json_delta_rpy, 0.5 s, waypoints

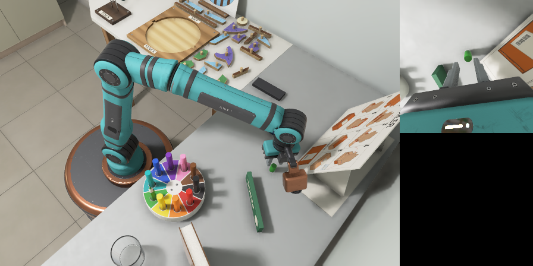R 747 44 72, 0 0 -100, 86 51 -1, 34. Base. Camera 704 -513 1027, -22 50 -84, 92 39 -1

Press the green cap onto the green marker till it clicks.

{"arm": {"position": {"x": 4.2, "y": 2.5, "z": -3.6}, "rotation": {"roll": 0.1, "pitch": -0.1, "yaw": -0.6}}, "base": {"forward": 0.4, "left": 0.4, "turn_left": 0.0}}
